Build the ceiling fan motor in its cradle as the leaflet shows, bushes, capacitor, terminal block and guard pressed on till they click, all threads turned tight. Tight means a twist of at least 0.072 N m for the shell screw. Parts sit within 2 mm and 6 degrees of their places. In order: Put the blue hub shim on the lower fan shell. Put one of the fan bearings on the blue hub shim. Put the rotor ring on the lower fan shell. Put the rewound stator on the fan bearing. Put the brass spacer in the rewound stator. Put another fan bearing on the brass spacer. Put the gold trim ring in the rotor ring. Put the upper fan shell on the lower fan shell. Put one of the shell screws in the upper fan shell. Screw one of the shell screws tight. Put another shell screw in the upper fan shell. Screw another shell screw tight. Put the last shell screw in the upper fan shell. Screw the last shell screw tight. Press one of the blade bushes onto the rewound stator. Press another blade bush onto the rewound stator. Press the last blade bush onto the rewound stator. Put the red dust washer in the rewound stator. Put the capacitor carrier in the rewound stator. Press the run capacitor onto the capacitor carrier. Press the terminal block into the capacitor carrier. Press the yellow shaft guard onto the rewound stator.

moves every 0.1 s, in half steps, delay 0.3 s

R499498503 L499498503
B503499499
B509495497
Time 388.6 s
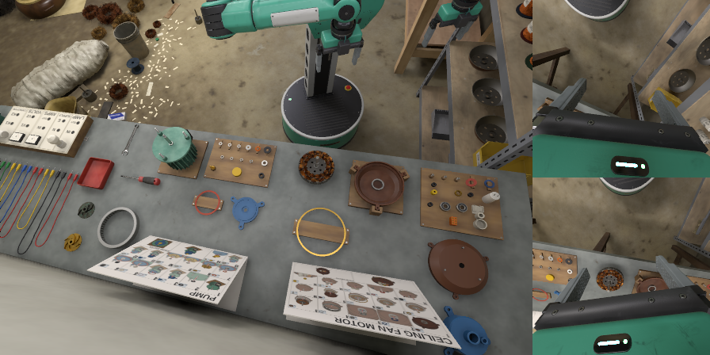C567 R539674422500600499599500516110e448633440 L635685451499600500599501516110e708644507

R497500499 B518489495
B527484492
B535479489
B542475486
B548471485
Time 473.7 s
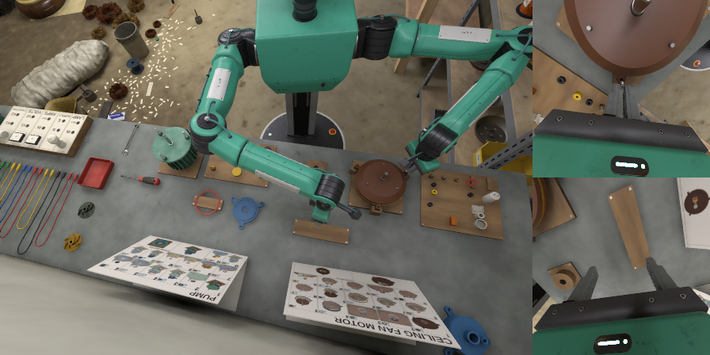C567 R523721309500600499463499407080e440654352 L608736350500600500468500595008e670666417

L498504501
L499506503
L499506503
L499508503
L499508503
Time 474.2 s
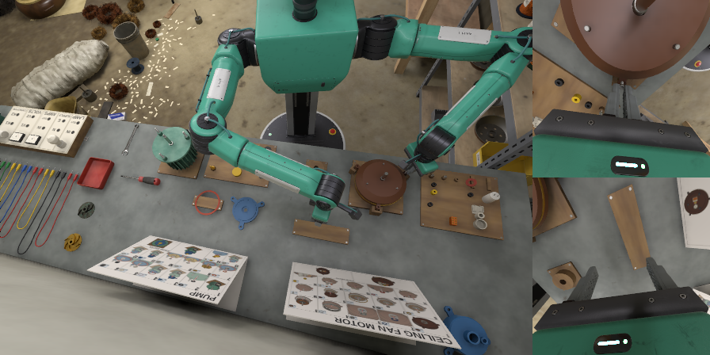C567 R523721309500600499463499407080e440654352 L608739350500600500468500595008e670666416

L499506503
hold
L498502501500506500500
L499502498500544500500
L499502498500586500500e496494491
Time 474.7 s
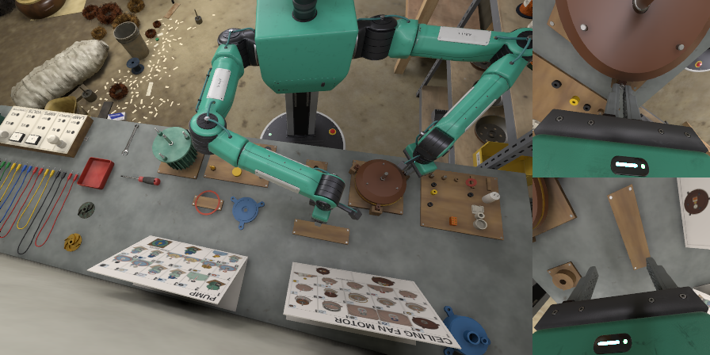C567 R523721309500600499463499407080e440654352 L608741350499600500469500595008e670667416

L498502496500606500500
L497502497500594500510
L498502501500518500505
L500502504500438500500
L499498507497400499500e502498504
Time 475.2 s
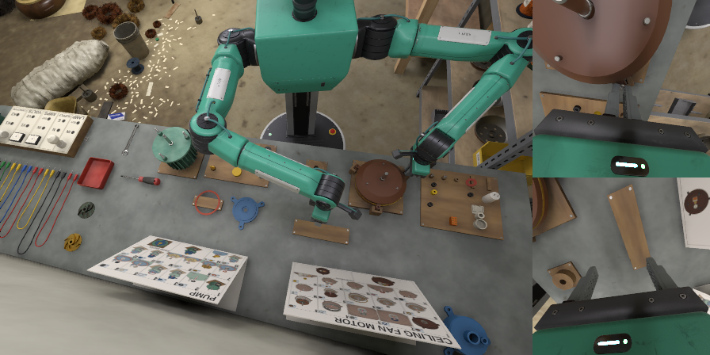C567 R523721309500600499463499407080e440654352 L608741349499600501536500593009e670666415

L499496507499400498500
L498496505500438500500
L499498503500478500500
hold
hold
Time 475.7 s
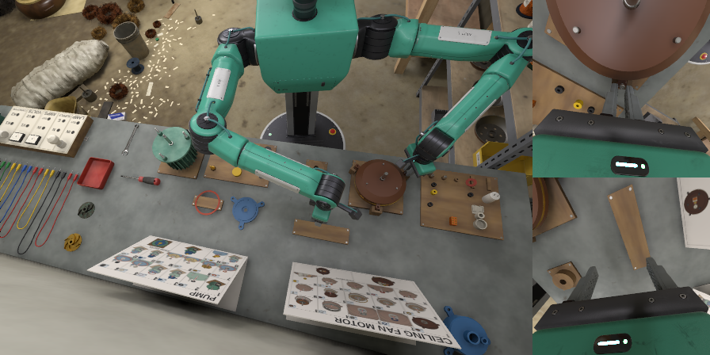C567 R523721309500600499463499407080e440654352 L608741350500600500472500596013e670666416

L498496505500454500500
L495496509500408500500
L494498507500394500500e499498498
L493498505500408500495e498494494
L497498503500484500500
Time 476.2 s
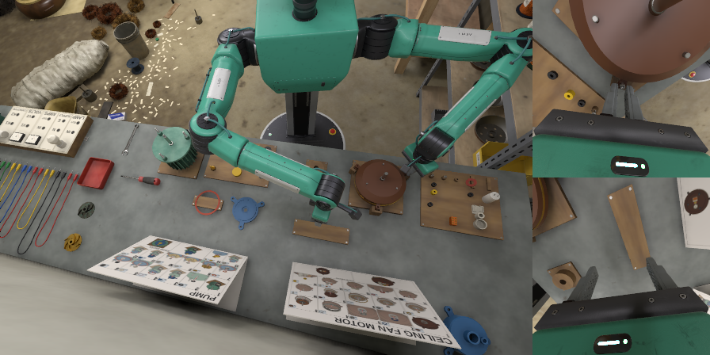C567 R523721309500600499463499407080e440654352 L608741351499600500438500579013e670667417

L502498499499564498497
L503498497499602498500
L503498497500608500500e498496494
L500498496500608500500
L500496496500608500500
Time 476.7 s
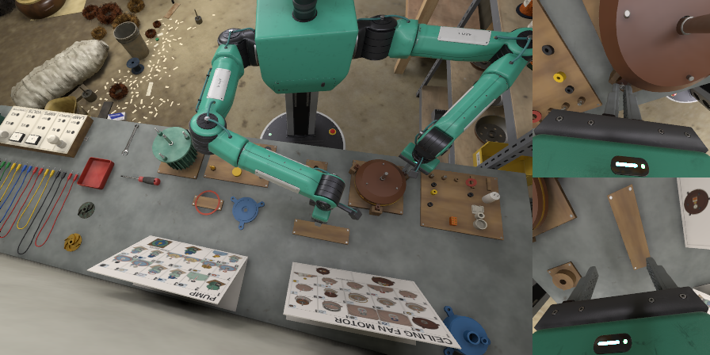C567 R523721309500600499463499407080e440654352 L608741351500600500443500582008e670667416

L498496496498608501500
L497496497498594501504e497494493
L498496501499518498500
L500496506499436498500
L499498509500398500500
